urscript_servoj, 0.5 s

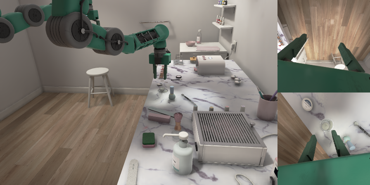R joints 13 -18 73 35 143 112 -49, 471 -345 79, 0 0 -100, 0 -100 0, 47. L joints -12 8 85 19 122 145 134, 535 127 309, 0 0 -100, 0 100 0, 104. Torso joints 412. Base. Camera -554 -678 475, 83 38 -41, 39 -92 -6
servoj([0.2266, -0.3056, 1.2819, 0.6166, 2.5038, 1.9465, -0.8572]) # right
rq_move(140) # right
servoj([-0.2014, 0.1333, 1.4844, 0.3271, 2.1317, 2.5324, 2.3335]) # left
rq_move(0) # left
set_torso([0.412])
set_base([0.000, 0.000, 0.0000])

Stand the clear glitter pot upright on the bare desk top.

servoj([0.2428, -0.2481, 1.2118, 0.5666, 2.5566, 1.8537, -1.0665]) # right
servoj([-0.2011, 0.1349, 1.4836, 0.3261, 2.1318, 2.5327, 2.3331]) # left
